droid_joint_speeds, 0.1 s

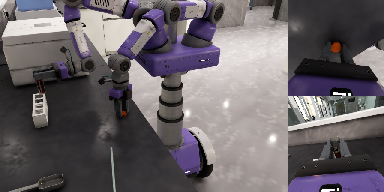R joints 115 50 26 126 159 96 -19, 46 -679 166, 14 -99 0, -99 -14 -1, 26. L joints -68 96 -4 51 -4 51 105, 233 -365 16, 0 0 -100, -56 83 0, 33. Torso joints 286. Camera 1088 -599 588, -81 32 -49, 37 93 -1

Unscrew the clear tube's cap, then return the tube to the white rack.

[-0.03, 0.11, 0.04, -0.23, 0.22, -0.04, -0.01, 1.00, 0.00, 0.00, 0.00, 0.00, 0.00, 0.00, 0.00, 1.00, 0.000]
